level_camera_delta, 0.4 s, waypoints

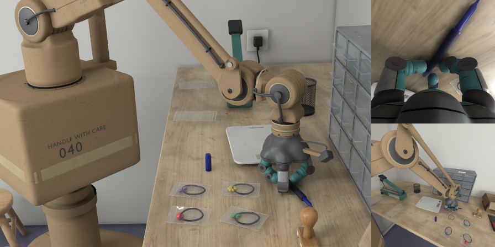R 196 552 950, 1 100 -2, -96 1 -27, 27, tips 0 -24 109, 20 12 109, -20 12 109. Camera 560, -2 39 92, 100 5 0

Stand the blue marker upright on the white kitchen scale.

R500496500500500500508t500496502i503501500m495503500
